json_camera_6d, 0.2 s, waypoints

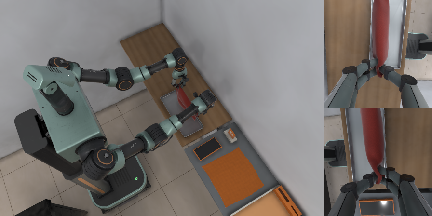R 197 27 1491, -11 31 94, 88 -41 24, 0, tips 0 -7 146, 12 7 146, -12 7 147. L 104 -132 1543, 5 58 81, -88 42 -24, 0, tips 0 10 146, 12 -6 147, -12 -6 146. Base. Camera 1493, -3 -42 -91
{"right": {"position": [0.197, 0.027, 1.491], "rotation": [-0.460, -0.858, 0.229, 0.881, -0.409, 0.238], "gripper": 0.000, "thumb": [0.000, -0.007, 0.146], "index": [0.012, 0.007, 0.146], "middle": [-0.012, 0.007, 0.147]}, "left": {"position": [0.104, -0.132, 1.543], "rotation": [0.478, 0.701, -0.529, -0.877, 0.415, -0.242], "gripper": 0.000, "thumb": [0.000, 0.010, 0.146], "index": [0.012, -0.006, 0.147], "middle": [-0.012, -0.006, 0.146]}, "base": [0.000, 0.000, 0.000]}

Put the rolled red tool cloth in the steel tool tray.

{"right": {"position": [0.200, 0.039, 1.509], "rotation": [-0.474, -0.850, 0.230, 0.877, -0.433, 0.207], "gripper": 0.000, "thumb": [0.000, 0.005, 0.140], "index": [0.012, -0.001, 0.143], "middle": [-0.012, -0.004, 0.142]}, "left": {"position": [0.105, -0.124, 1.562], "rotation": [0.475, 0.706, -0.526, -0.877, 0.426, -0.222], "gripper": 0.000, "thumb": [0.000, -0.002, 0.140], "index": [0.012, 0.003, 0.143], "middle": [-0.012, 0.001, 0.143]}, "base": [0.000, 0.000, 0.000]}
